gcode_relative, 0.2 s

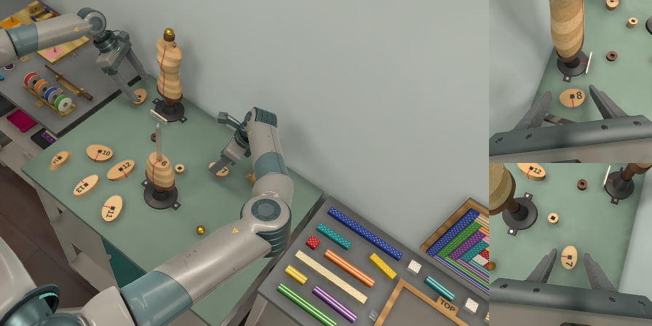R 738 -64 55, -7 37 -93, 98 20 0, 64. L 787 319 56, 20 -47 -86, -92 -40 0, 90. Base. Camera 51 -503 1199, 52 27 -81, 60 -79 13

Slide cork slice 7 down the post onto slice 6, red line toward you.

T1 G91 G1 X-0.3 Y-0.9 Z-7.6
